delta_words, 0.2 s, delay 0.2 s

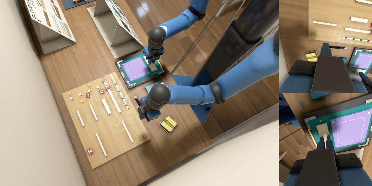R 129 972 602, 0 100 0, -92 0 -39, 10. L 74 888 259, -19 98 -8, -42 0 91, 0. Base. Camera 1022, 6 92 39, 100 -6 0

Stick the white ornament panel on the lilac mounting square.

R right 22 up 11 near 71 cw 34 open 47 L right 0 open 1 B500500500
